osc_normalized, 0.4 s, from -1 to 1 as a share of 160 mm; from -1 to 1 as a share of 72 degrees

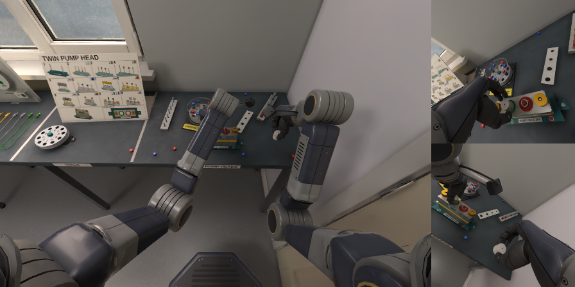R 499 -206 193, 0 0 -100, 100 1 0, 18, tips 15 30 124, 24 61 126, 6 63 125, -10 43 56, -22 41 51. L 603 3 109, -1 1 -100, -95 -32 0, 31, tips 15 -24 124, 24 -70 126, 7 -69 125, -10 -40 66, -21 -39 59. Base. Head 0 52. Camera 109 -1 636, 61 0 -79, 0 -100 0

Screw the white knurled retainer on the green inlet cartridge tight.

[0.000, 0.000, 0.000, 0.000, 0.000, 0.000, 0.94, 0.000, 0.000, 0.000, 0.000, 0.000, 0.000, 0.000, 0.000, 0.000, 0.000, 0.000, 0.000, 0.000, 0.000, 0.000, 0.000, -0.008, 0.002, 0.000, 0.000, 0.000, 0.36, 0.000, 0.000, 0.000, 0.000, 0.000, 0.000, 0.000, 0.000, 0.000, 0.000, 0.000, 0.000, 0.000, 0.000, 0.000, 0.000, 0.000, 0.000, 0.000, 0.000]
